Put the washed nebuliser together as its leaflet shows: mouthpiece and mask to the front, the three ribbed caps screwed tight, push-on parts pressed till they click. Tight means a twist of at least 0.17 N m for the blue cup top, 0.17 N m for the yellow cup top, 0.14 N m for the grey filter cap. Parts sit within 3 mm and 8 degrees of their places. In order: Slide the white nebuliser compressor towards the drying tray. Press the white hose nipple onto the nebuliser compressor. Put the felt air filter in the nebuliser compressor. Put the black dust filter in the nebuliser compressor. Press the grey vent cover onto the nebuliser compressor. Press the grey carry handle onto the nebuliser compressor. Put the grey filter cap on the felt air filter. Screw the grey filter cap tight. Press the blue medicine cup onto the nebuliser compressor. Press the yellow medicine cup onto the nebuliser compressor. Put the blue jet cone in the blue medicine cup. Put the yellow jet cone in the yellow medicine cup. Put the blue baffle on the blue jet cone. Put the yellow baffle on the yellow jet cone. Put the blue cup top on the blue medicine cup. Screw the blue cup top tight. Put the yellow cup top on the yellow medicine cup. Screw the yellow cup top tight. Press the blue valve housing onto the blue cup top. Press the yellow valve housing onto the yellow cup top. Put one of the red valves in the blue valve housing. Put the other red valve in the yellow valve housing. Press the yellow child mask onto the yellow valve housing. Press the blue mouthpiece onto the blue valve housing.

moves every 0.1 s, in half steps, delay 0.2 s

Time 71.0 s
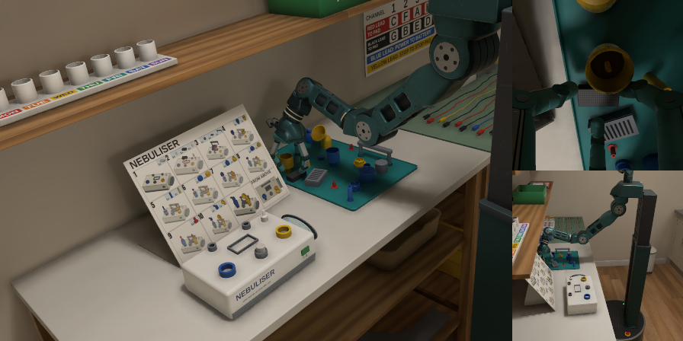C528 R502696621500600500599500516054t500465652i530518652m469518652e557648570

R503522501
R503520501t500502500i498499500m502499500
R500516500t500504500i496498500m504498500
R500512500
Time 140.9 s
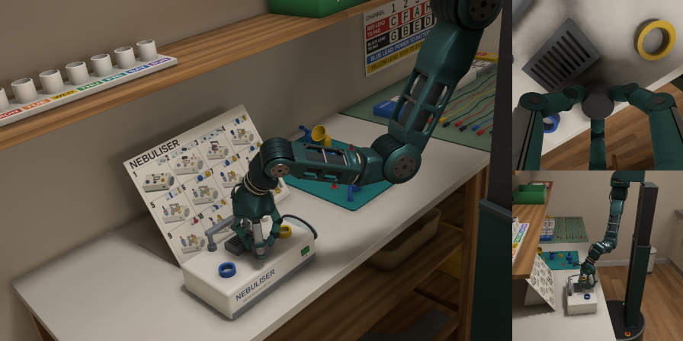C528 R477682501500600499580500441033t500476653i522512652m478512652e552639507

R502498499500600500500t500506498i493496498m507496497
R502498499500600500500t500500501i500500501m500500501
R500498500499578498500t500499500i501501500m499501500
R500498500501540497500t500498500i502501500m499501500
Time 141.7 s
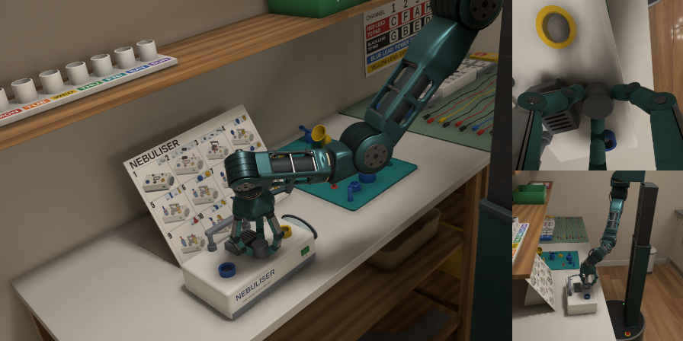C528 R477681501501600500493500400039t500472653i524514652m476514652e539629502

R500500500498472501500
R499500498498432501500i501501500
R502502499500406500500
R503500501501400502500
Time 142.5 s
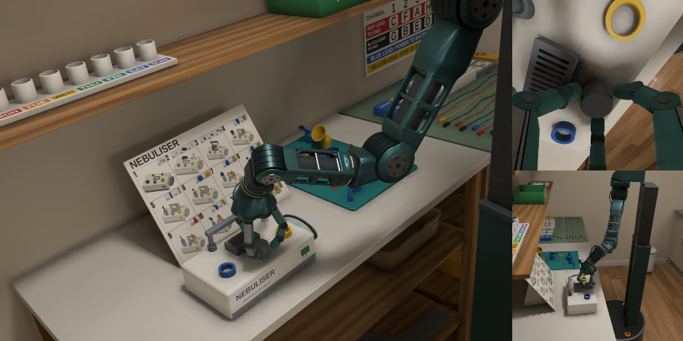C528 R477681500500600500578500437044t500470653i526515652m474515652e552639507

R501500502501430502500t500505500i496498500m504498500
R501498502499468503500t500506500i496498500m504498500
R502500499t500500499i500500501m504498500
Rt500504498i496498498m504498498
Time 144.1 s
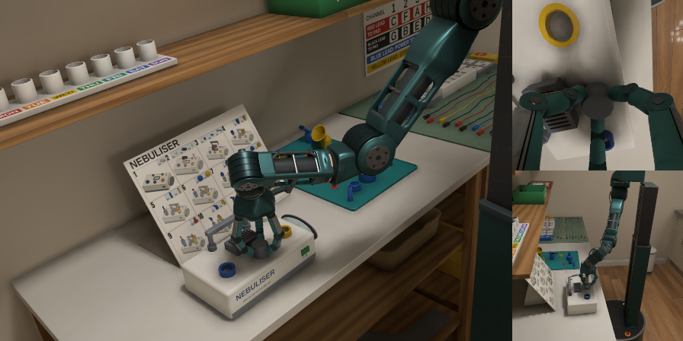C528 R477682501500600500495500400032t500476652i521512652m479512652e540630503

Rt500511495i488492494m513492494
Rt500505498i494496498m506497498
R500496500t500499500i500500501m499500500
Ri501500500
Rt500499500i501501500m498501500
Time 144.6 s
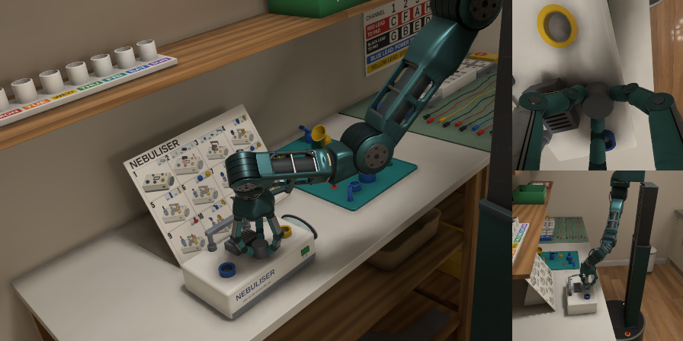C528 R477681501500600501494501400034t500475653i522513653m478513652e539629502

R500500500498502501500t500498500i501501499m498501500
Rt500496500i503502500m497502500
Ri503501500m498501500
hold
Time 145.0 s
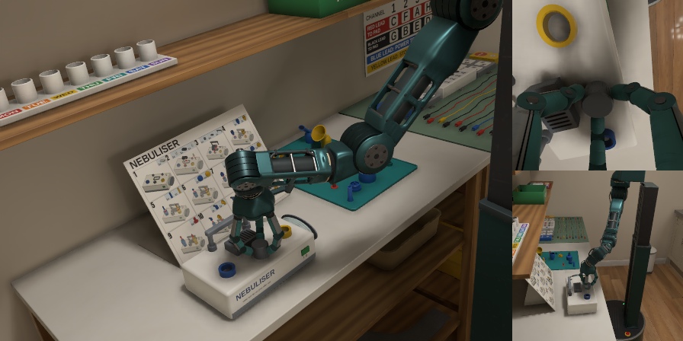C528 R477681500500600500493500400038t500473653i524514652m476514652e539629502

R500498500m499501500
R500490500502494499500
R501480502500486500500
R502468508500482500500
R507466526501484502500
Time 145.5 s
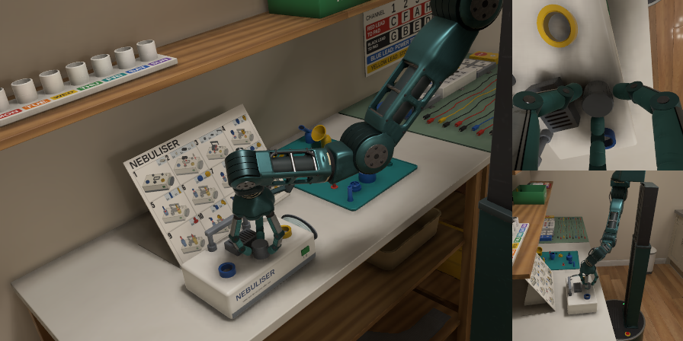C528 R477680501500600500495500400043t500470653i526515652m474515652e539629502

R515478563503490505500
R522494594504498507500t500496500i503502500m497502500
R527500610503508505500t500494500i505503500m495503500
R531500612501514502500
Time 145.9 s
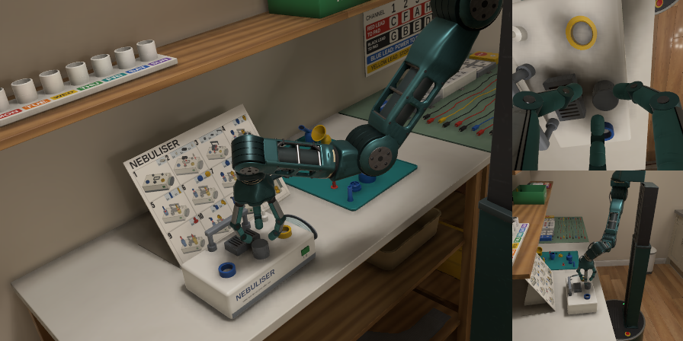C528 R478674507498600501506501400044t500470653i526515653m474515652e543633506

R533500611502518499500
R534502610501524497500
R537502606498528497500
R539500607497530495500
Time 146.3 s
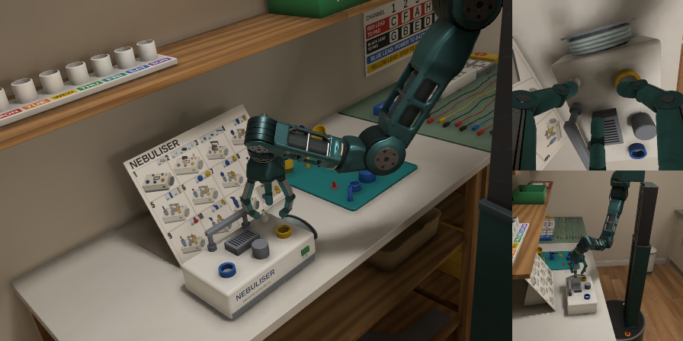C528 R485674530496600502497502400054t500464653i531518653m469518652e549638516

R542502608497530495500
R544502607497530495500
R546504606499530494500
R543504605499530494500
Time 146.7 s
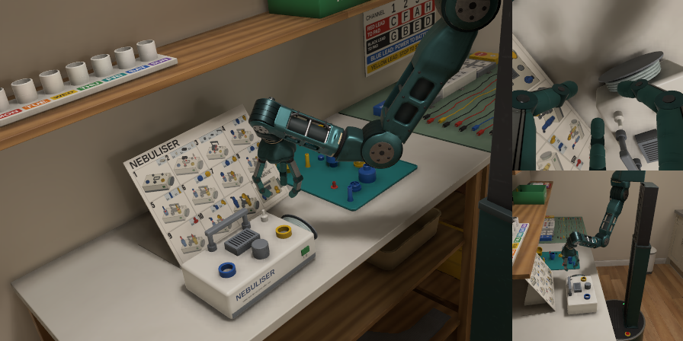C528 R494675556500600500473500404055t500464653i531518653m469518652e551639528

R543506605500528496500
R545506604501526497500
R549508604502524496500
R549508604502524496500
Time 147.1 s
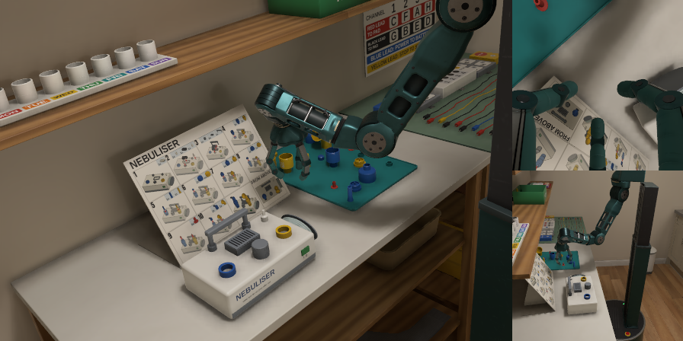C528 R503676575503600498456499410055t500464653i531518653m469518652e551637536

R551508603503522498500
R552510602502522499500
R553510599503520501500
R555508598503520501500
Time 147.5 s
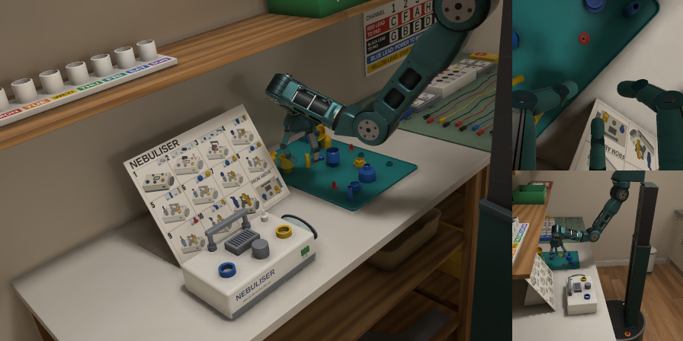C528 R513678597505600498441501419055t500464653i531518653m469518652e553635547

R558510596504522502500
R556512592505522504500
R550518578503518505500
R538524559502514503500
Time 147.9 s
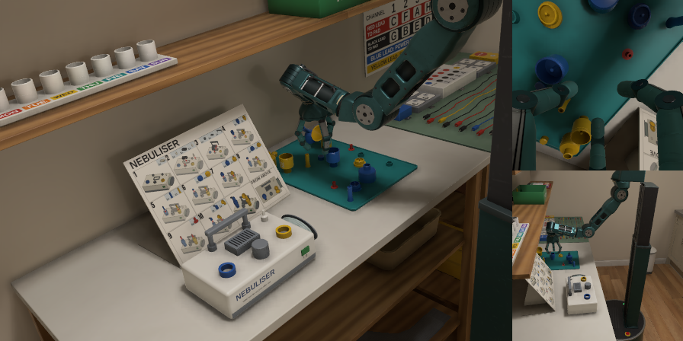C528 R525680618503600498429501430055t500464653i531518653m469518652e555630559

R525528537502508503500
R511526519504504502500
R503518505503502501500
R500506500
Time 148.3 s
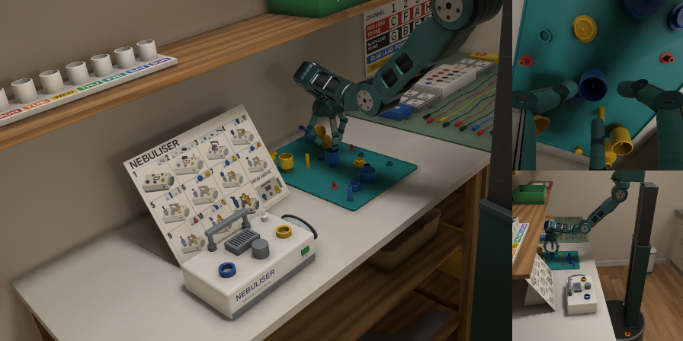C528 R533685632500600499422500438055t500464653i531518653m469518652e558626567

hold
hold
R500512500
R497524499
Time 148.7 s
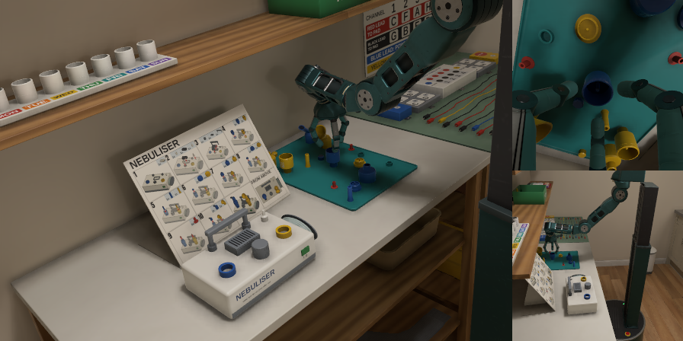C528 R534687632500600500421500438055t500464653i531518653m469518652e558626568

R497528499
R498528501t500503500i497498500m502499500
R500524500t500506500i495497500m504498500
R500516500
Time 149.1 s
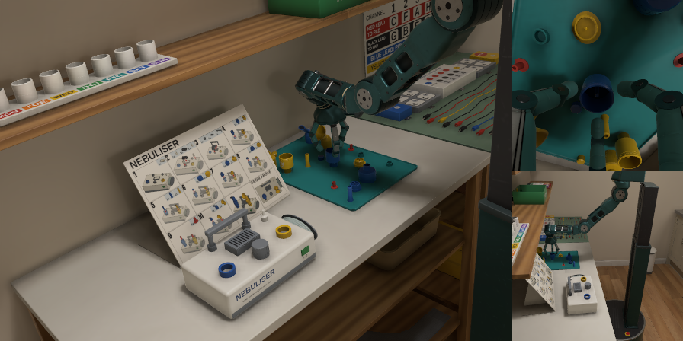C528 R534691632500600500421500438055t500464653i531518653m469518652e558625568

R500508500t500506500i495497500m504498500
Rt500506500i495497500m504498500
Rt500503500m504498500
Rt500500499i500500499m504498500
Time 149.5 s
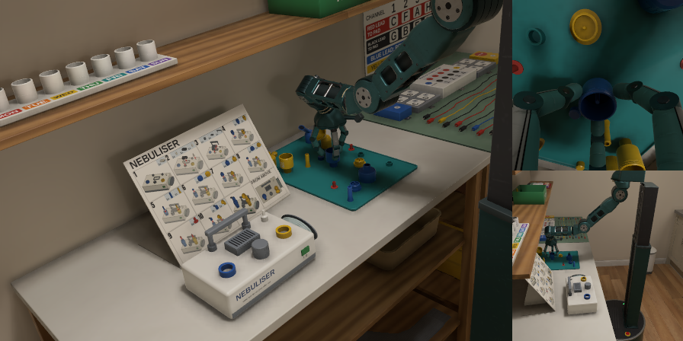C528 R533695632500600500421500438043t500471653i526515653m473516652e557625568

Ri500500499m504498500
Rt500505498i495497498m503498499
Rt500511497i488493496m508495496
Rt500515495i482489493m514492493
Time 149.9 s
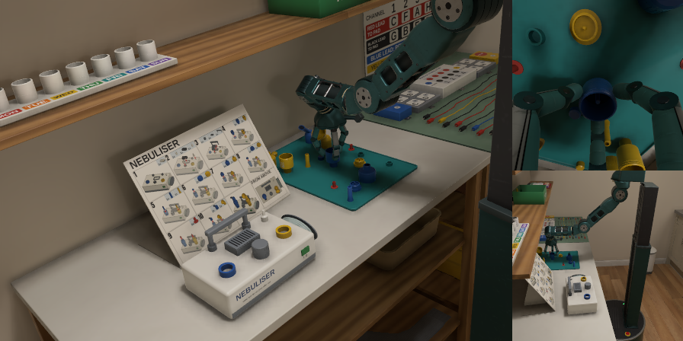C528 R533695632500600500421500438041t500471652i526515652m476514653e557625568

Rt500515495i481489492m516491493
R502500499t500511497i487492495m510494496
Ri487492495
hold
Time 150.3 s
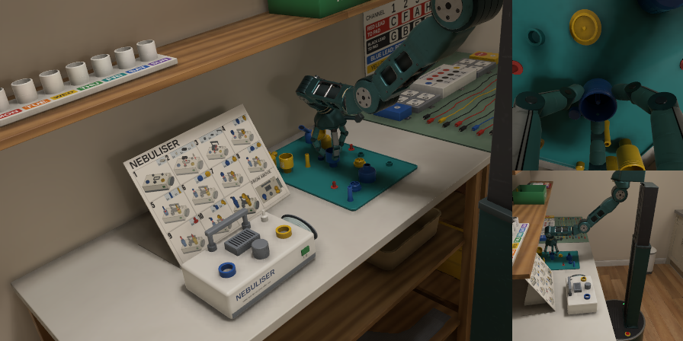C528 R534695632500600500421500438038t500473652i524514652m477513652e557625568

Rt500511496i487492495
hold
R500492500t500516493i480488490m517490492
R500476500t500522490i473484485m524486487
R495458496499498498500t500523490i473483485
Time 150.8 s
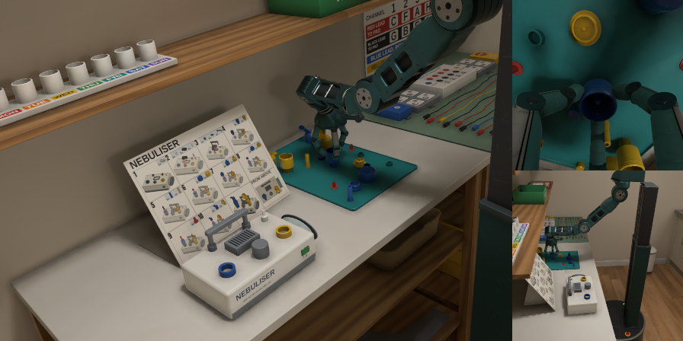C528 R534694632500600500421500438038t500473653i524514653m477513652e558625568

R488444484499494498500i473483485
R473442463498488497500i473483485m524486487
R457450437497482495500t500524489i471482483m526485485
R447460420497476495500t500526487i468481480m529483482
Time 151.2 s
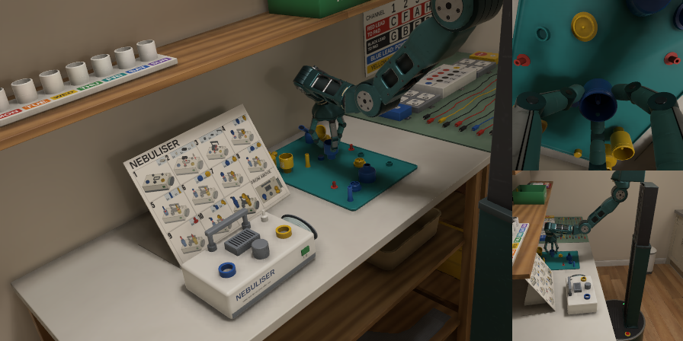C528 R532685630501600500423500436037t500473652i524514652m477513652e558626567

R443470410497472495500t500529485i465479477m532482479
R441476407498472497500t500530484i464478475m533481478
R441480407496472498500i464478475
R446482407497472499500i464478475
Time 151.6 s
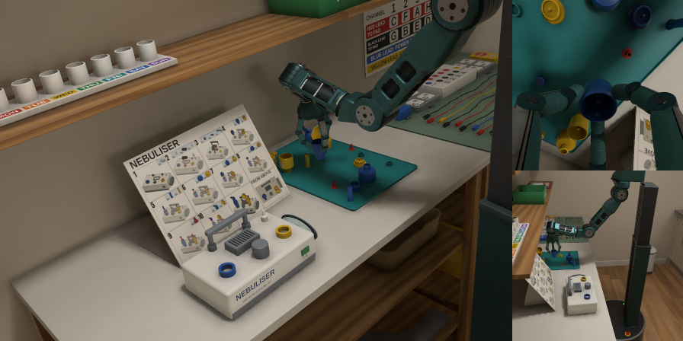C528 R521677613505600499436502423037t500474652i524514652m478513651e555631557

R446482407497472499500
R446482404498472501500
R448482403497470502500t500528486i466479478m530483481
R450484402497470502500t500523489i472482483m525486485
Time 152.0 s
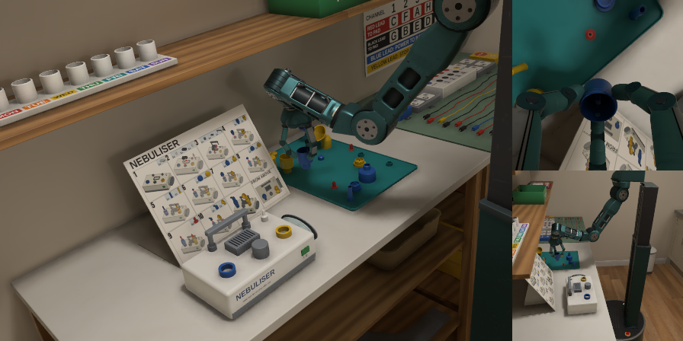C528 R509673593506600499453502412036t500474652i524514652m478513651e552634546

R450484402498470501500t500526487i468480480m529484483
R452484403498470501500t500522490i473483485m524487487
R452486403497470502500i473483485m524487487
R451488401497470502500t500523489i471482483m526486485
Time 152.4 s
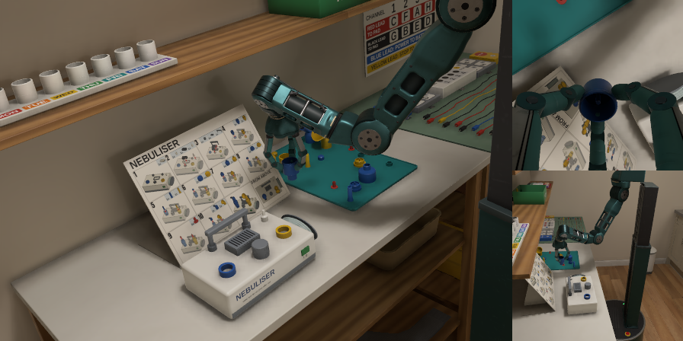C528 R497669570505600499476500403037t500473652i524514652m478513651e548636534

R451488401498470501500t500522490i473483485m524487487
R451488401498468501500i473482485m524487487
R451490401498468501500i473482485m524487487
R453492400497468499500i473482485m524487487
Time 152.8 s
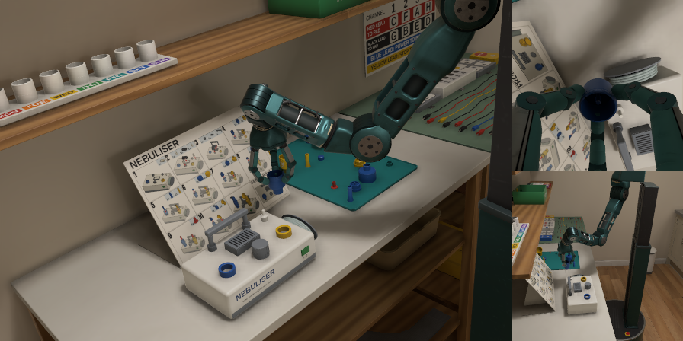C528 R488667551505600499496499400037t500473652i524514652m478513651e545635527

R453492400497470499500i473482484m524487487
R453492400498470501500i473482484m524487487
R455494399498468501500i473482484m524487487
R457494398498468501500i473482485m524487487
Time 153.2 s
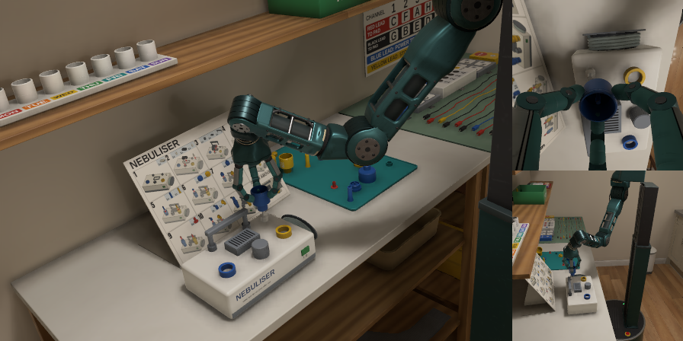C528 R476665527505600499522498402037t500473652i524514652m478513651e539631515

R455494399499466503500t500523489i472481483m526486486
R456496400499466505500t500522490i473482484m525487487
R456500400499466505500t500525488i470480481m527485484
R459506410499468505500t500528486i467478478m530483481
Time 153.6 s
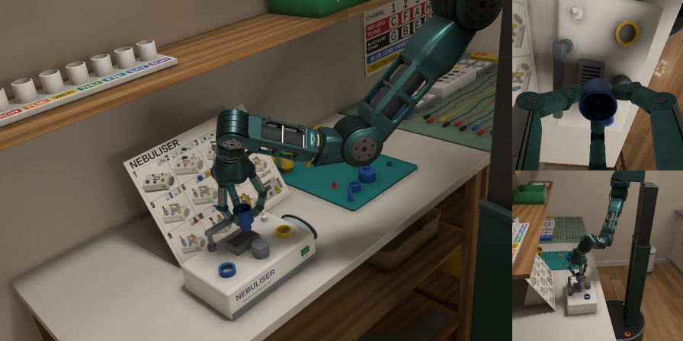C528 R468664508504600500542499409037t500473652i524514652m478513651e535627507

R466512425499472505500t500530484i464477475m533482478
R476520445499478505500i464477475m533482478
R485526467498488504500i464477475m533482478
R494524487498494501500i464477475m533482478
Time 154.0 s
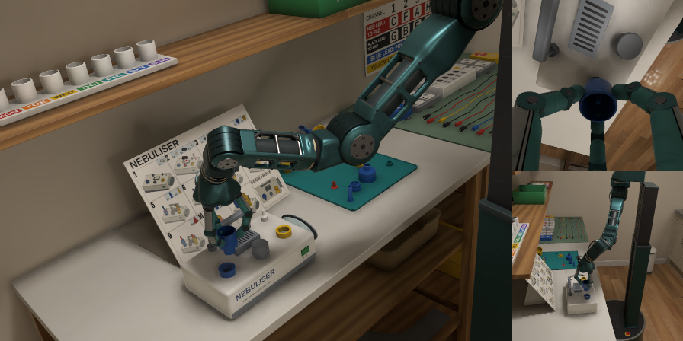C528 R459667489501600501562500422036t500474652i524514652m478513651e531620497

R498512497t501525488i470480481m527485484
Rt501522490i474482484m524488487
Ri474482484m524488487
Ri474482484m524488487
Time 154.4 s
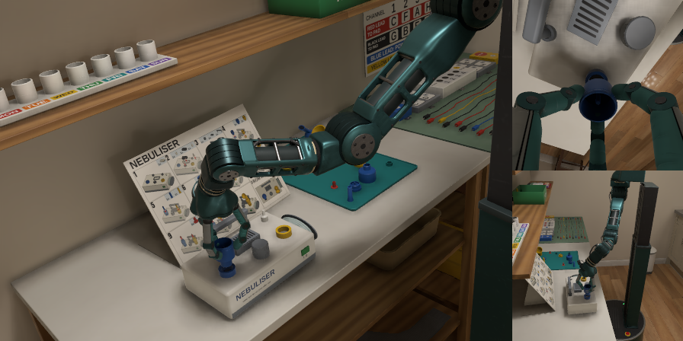C528 R458670487500600500565500424037t500473652i524514652m478513651e531620497

Ri474481484m524488487
Rt501522490i474481484m524488487
R499498503t501522490i474481484m524488487
Rt501522490i474481484m524488487
Rt501522490i474481484m524488487
Rt501522490i474481484m524488487
Rt501522490i474481484m524488487
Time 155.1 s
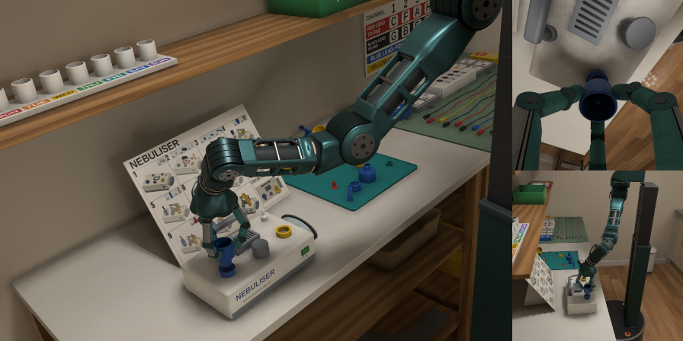C528 R458670488500600500564500424037t500473652i524514652m478513651e531620497

R501502502t501522490i474481484m524488487
R499506503502500499500t501522490i474481484m524488487
R498510501t501522490i474481484m524488487
R497512499502500499500t501522490i474481484m524488487
R500514500t501522490i474481484m524488487
R500514500t501522490i473481484m524488487
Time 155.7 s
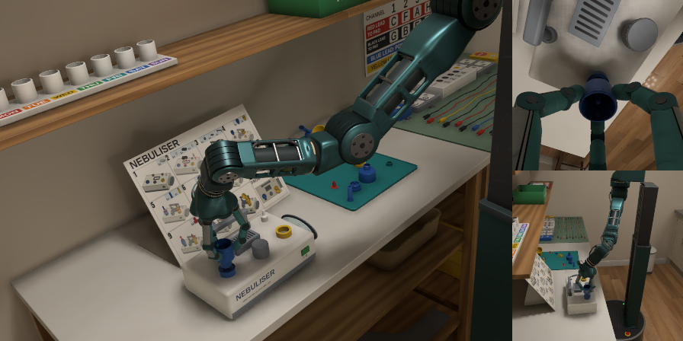C528 R458672488501600501564500423037t500473652i524514652m478513651e531619496

R502516499t501522490i473481484m524488487
R500514500t501522490i473481484m524488487
R500514500t501522490i473481484m524488488
R500516500t501522490i473481484m524488488
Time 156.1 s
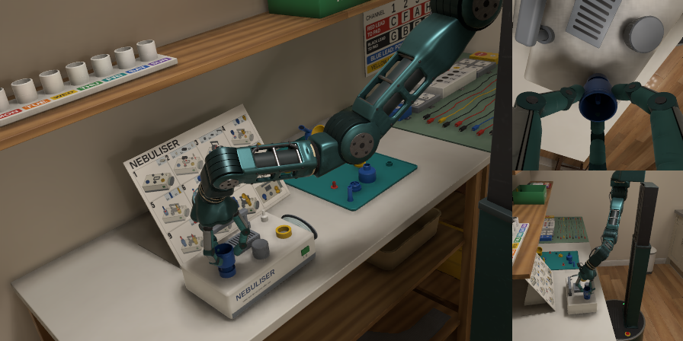C528 R458675488501600501564500424037t500473652i524514652m478513651e531619496

R500520500t501522490i473481484m524488488
R503524501t501523489i472480482m525487486
R503532501t501526487i468478479m529486483
R500540500t501529485i466477476m532484480
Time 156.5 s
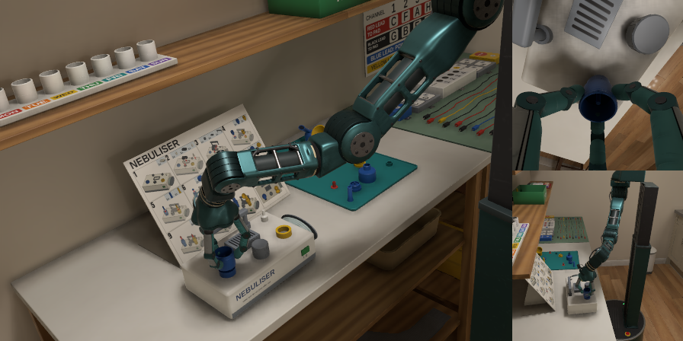C528 R458676488500600501564501424037t500474652i524514652m478513651e531619496

R500542500t500530484i464479476m533481478
R501542502
hold
hold
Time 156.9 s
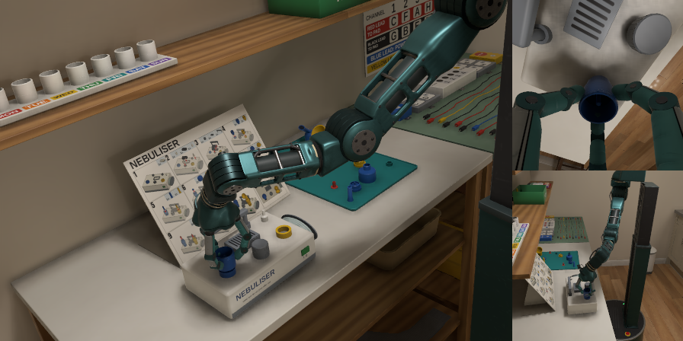C528 R458677488499600501564502424036t500474651i524514651m478513650e530618496

R501520502
R501504502t500523490i471483485m525485486
R501500502t500508497i490494496m510494496
Rt500499500i500500501m501500500
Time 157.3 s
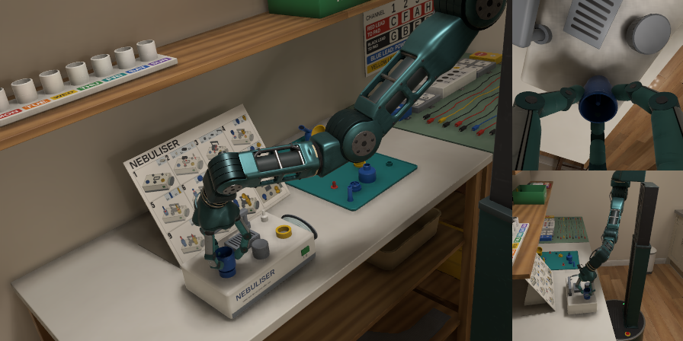C528 R458677488500600501564501424036t500474651i524514651m478513651e531619496

Ri501500500m499500500
R501502502t500499500i501501500m499500500
Rt500499499i501501499m499500499
Rt500497499i503502499m498501499
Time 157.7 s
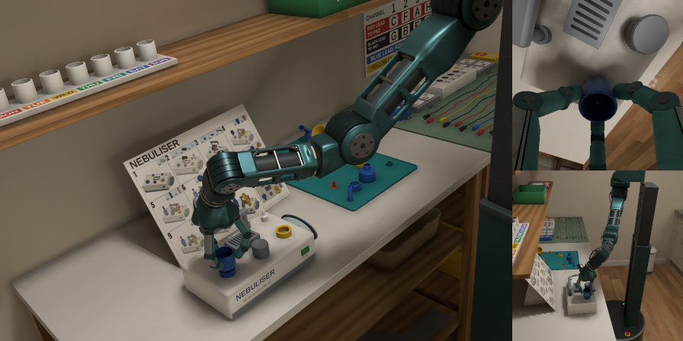C528 R458676488501600501564500424041t500471652i526515652m476514651e531619496

Rt500496499m498501499
Rt500498500m498501500
R500496500t500499501m498501501
R500482500t500499501i501500501m497502502
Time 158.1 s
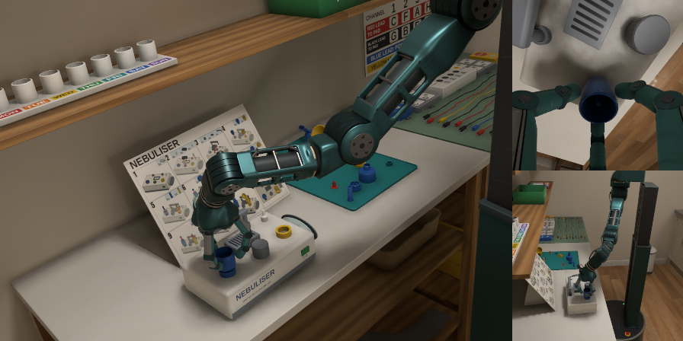C528 R458677488501600501564500424047t500468651i529517651m474515650e531619497

R500466500t500498501
R501450509500502500500m498501501
R506440525500506500500i501500500m498501500
R514450557501510497500t500499500m499501500
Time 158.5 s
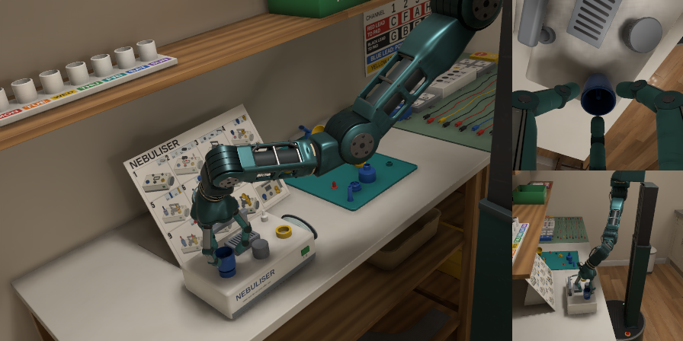C528 R458672488501600501564500423050t500467652i530517652m471516652e531619497

R521470588500516496500t500498500i502501500m498501500
R527488605500516496500
R529498609498514497500
R531502608498514497500
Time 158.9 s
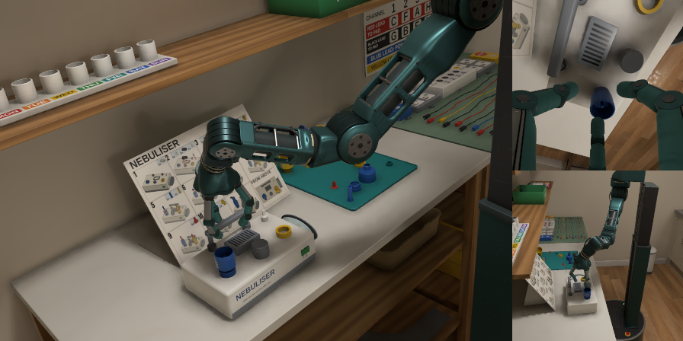C528 R462663504503600501556499417054t500465652i531518652m470518652e532623505

R530504608501512497500
R532504607502508499500
R534504606502506499500
R537504606502506499500
